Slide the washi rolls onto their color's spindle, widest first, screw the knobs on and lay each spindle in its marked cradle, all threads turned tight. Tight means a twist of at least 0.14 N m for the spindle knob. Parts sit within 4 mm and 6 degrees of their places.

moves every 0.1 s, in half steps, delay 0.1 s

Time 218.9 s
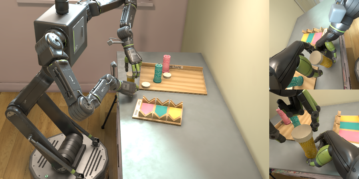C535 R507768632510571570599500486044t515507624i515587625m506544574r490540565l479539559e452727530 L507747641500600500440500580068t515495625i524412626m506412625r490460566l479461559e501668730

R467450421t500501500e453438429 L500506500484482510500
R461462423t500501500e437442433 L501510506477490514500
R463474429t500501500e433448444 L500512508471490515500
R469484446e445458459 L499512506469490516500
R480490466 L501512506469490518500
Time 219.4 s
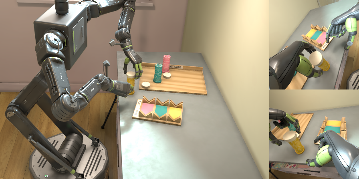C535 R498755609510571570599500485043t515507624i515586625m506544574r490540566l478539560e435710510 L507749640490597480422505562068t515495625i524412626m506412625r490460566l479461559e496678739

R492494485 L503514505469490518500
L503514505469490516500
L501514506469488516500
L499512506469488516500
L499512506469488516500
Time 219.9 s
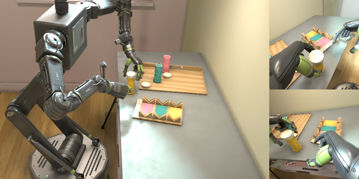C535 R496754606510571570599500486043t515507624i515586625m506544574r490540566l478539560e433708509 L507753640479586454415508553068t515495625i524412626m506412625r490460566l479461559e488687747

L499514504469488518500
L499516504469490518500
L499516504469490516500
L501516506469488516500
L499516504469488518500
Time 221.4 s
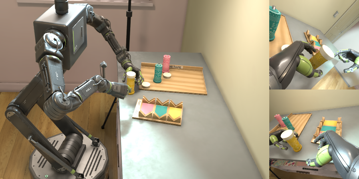C535 R496754607510571570599500486043t515507624i515586625m506544574r490540566l478539560e433708509 L507761641476526406403500525068t515495625i524412626m506412625r490460566l479461559e457724751

L498500499t500493500i500507500m500508500
L497502495t500489500i500511500m500512500
L496502491t500489500i500511500m500512500
Lt500490500i500512500m500512500
L498498499t499490500i500506500m500505500
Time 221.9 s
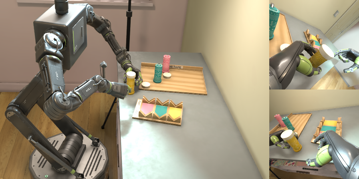C535 R496755607510571570599500486043t515507624i515586625m506544574r490540566l478539560e433708509 L507762640476526406403499525046t516484625i524423626m506424625r490460566l479461559e457724750

Li500506500m500505500
Lt500498499i500502499m500502499
Lt501492498i499506499m500506498r500500497l500500498
Lt502485496i499508498m500509497
Lr500500497l501500497
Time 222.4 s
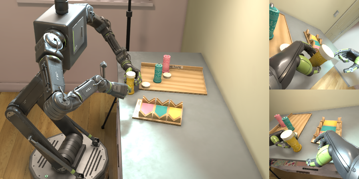C535 R496755607510571570599500486043t515507624i515586625m506544574r490540566l478539560e433708509 L507762640476526407403500525038t515481624i524429625m506427625r490460564l479461558e457724750

Lt501482496i499510498m500510497r500500497
Ll501499498
Lr500500497l500500498
Ll500500498
Lr500499497l500500498
L498492499
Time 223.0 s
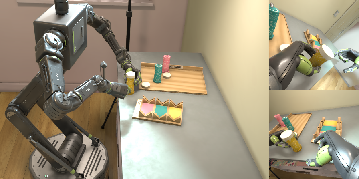C535 R496755607510571570599500486043t515507624i515586625m506544574r490540566l478539560e433708509 L507762640476526407403500525036t515480624i524430625m506428625r490460560l479460554e457724750

L500472498r500499498l500499498
L505454495504500499500
L520452479515498494500t502483496r500499498
L535460465526496490500
L544474459532496488500r500499499l500499499
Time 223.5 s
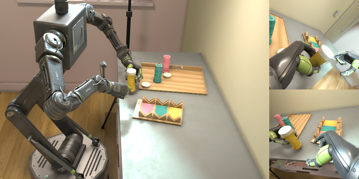C535 R496754607510571570599500486043t515507624i515586625m506544574r490540566l478539560e433708509 L510754637478534409403500524036t515480624i523430625m506428625r490459557l478459552e466718750

L546486460537496489500
L546488458537496489500t503483497r499499499
L545486457536496487500
L543488457536496487500
L543488457536496487500e573474436
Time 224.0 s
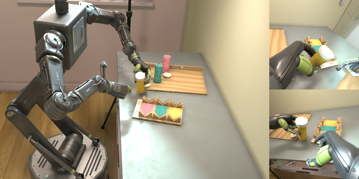C535 R496755606510571570599500486043t515507624i515586625m506544574r490540566l478539560e433708509 L522752627485561422402503521036t516481624i523430625m506429625r490458556l478458551e485710742

L543488457536496487500e570472430
L545488457536494487500e564474423
L545488455534494488500
L543490455534496488500
L543490455536496487500
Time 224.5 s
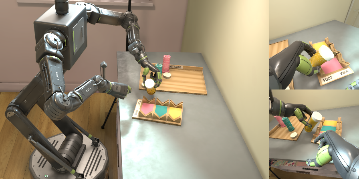C535 R496755606510571570599500486043t515507624i515586625m506544574r490540566l478539560e433708509 L535751615496585447402507519036t516481624i523430625m506429625r489457556l478458551e503704722

R496498501 L545492455537496489500
L545492455535494490500e532466402
L545492457534494488500
L543492457536496487500
L543492455536496487500
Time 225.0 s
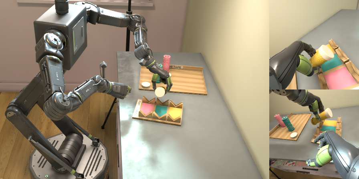C535 R496755606510571570599500486043t515507624i515586625m506544574r490540566l478539560e433708509 L549750603508598481402511518036t516481624i523430625m506429625r489457556l478458551e513695690

L545492455534496488500t500482496i499508498r500499500
L545496457534496488500
L545502457534496488500
L540510462530496489500e468516390
L525526476521498491500e468538425
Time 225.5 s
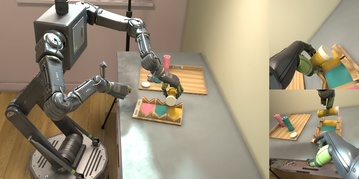C535 R496755606510571570599500486043t515507624i515586625m506544574r490540566l478539560e433708509 L561750592517598512403515519036t516481624i523430625m506429625r490457556l478458551e510692666

L510540491511498493500e474542459
L504526501e486528483
hold
hold
L497498503
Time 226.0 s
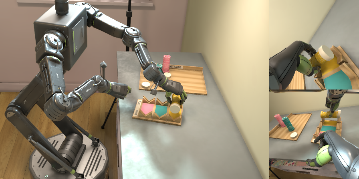C535 R496755606510571570599500486043t515507624i515586625m506544574r490540566l478539560e433709509 L565756589521595522403517519036t516481624i523430625m506429625r490457556l478458551e505699656

L498502500
L500514498504500499500
L501524494506498499500
L501528494506498499500e474522469
L500524498e480524478
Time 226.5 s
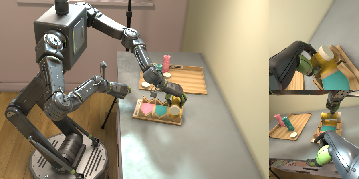C535 R496755606510571570599500486043t515507624i515586625m506544574r490540566l478539560e433708509 L565760588522594525403517519036t516481624i523430625m506429625r490457556l478458551e503700652

L499518502502500500500e487518487
L499512504t500487498i500505499m500506499
Lt500496500i500502500m500502500
Lt500501500i500499500m500499500
Lt500503500i500497500m500497500
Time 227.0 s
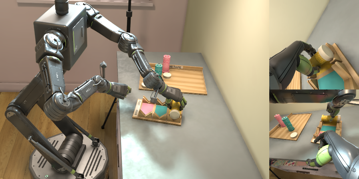C535 R496755606510571570599500486043t515507624i515586625m506544574r490540566l478539560e433708509 L565765588522594527403517519037t515481624i524430625m507429625r490457556l478458551e500704649

Lt500505500i500493500m500494500
Lt500507500i500490500m500491500r500500503l500500503
Lt500504500r500502506l500501503
Li500496500m500496500r501504505l501502506
Lt500499500r500502505l501501503
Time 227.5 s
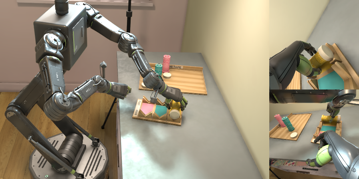C535 R496755606510571570599500486043t515507624i515586625m506544574r490540566l478539560e433708509 L565765588522594527403517519054t515488625i524420625m507420625r490458559l478459553e500704649

Lr500499503l500500503
Lr500499503l500500502
Lr500500502
hold
Lr500501501l500500501
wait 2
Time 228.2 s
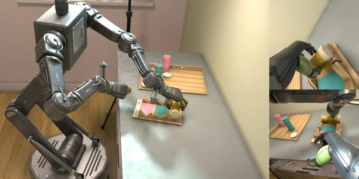C535 R496755606510571570599500486043t515507624i515586625m506544574r490540566l478539560e433708509 L565765588522594527403517519054t515488625i524419625m507419625r490460566l478460559e500704649

L497478503l501501501
L494456508498498500500
L489434523496492501500
L481424541494486501500t500504500i500497500m500497500
L468438563490480502500
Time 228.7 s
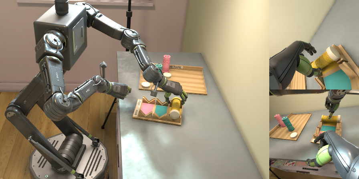C535 R496755606510571570599500486043t515507624i515586625m506544574r490540566l478539560e433708509 L564755591521594526403517515054t515488625i524419625m507418625r490460566l479461560e504701654

L459458579489474505500i500497500e530488575
L456480591489470505500
L454492593487468505500
L452500593487466505500
L452502593487466505500
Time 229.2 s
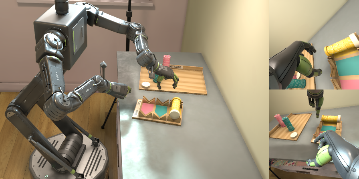C535 R496755606510571570599500486043t515507624i515586625m506544574r490540566l478539560e433708509 L553747612512598518402515488060t515491625i524416625m507416625r490460566l479461560e511700675

L452502593487468505500e499516574
L452502593487468507500e495512575
L454502591489468507500e495498575
L454504593487468505500e496478579
L454512591487468505500e494468581
